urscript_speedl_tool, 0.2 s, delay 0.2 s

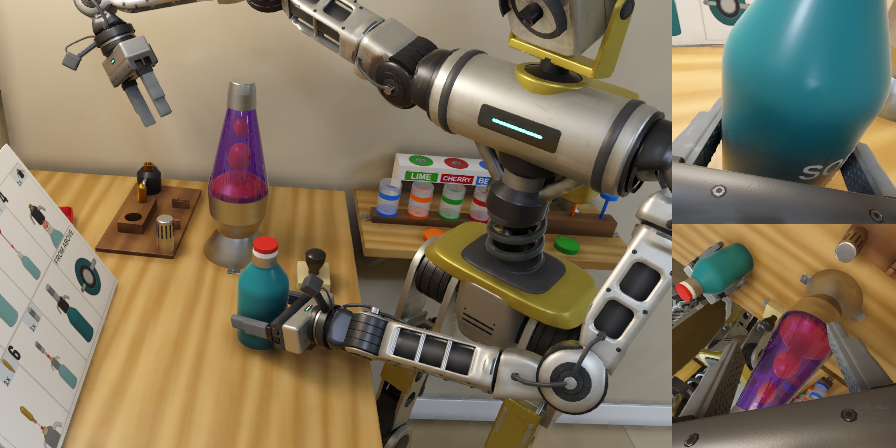R -267 446 1047, 51 81 -30, -51 56 65, 70. L -59 676 826, -84 23 49, 51 0 86, 82. Base. Camera 728, 6 52 85, 99 -11 0

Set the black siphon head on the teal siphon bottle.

speedl(in_tool([-0.137, 0.230, 0.074, -0.62, -0.04, -1.01]), a=5) # right
rq_move(92) # right
speedl(in_tool([0.000, 0.000, 0.000, 0.00, 0.00, 0.00]), a=5) # left
rq_move(93) # left
set_base([0.000, 0.000, 0.00])
